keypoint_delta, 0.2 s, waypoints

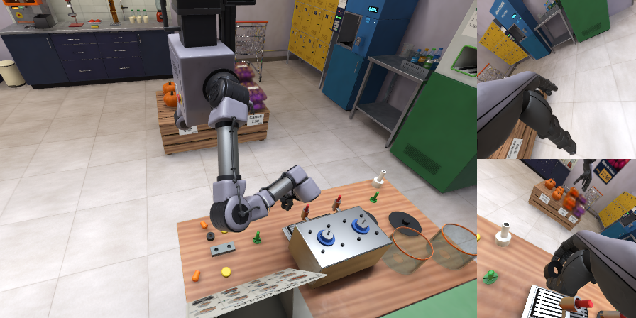R 230 810 674, 0 100 0, -15 0 99, 31, tips 14 23 124, 22 68 125, 5 69 125, -12 42 56, -28 39 51. L 73 745 1313, 0 100 0, -65 0 -76, 96, tips 15 12 123, 26 -105 124, 5 -106 125, -16 -106 122, -40 -102 103. Base. Camera 1038, 2 64 77, 100 -3 0

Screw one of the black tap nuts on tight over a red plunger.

R551473527498500514502500485t506542482i498478493m500477490r500500500l500500500 L500500500500500501500500500
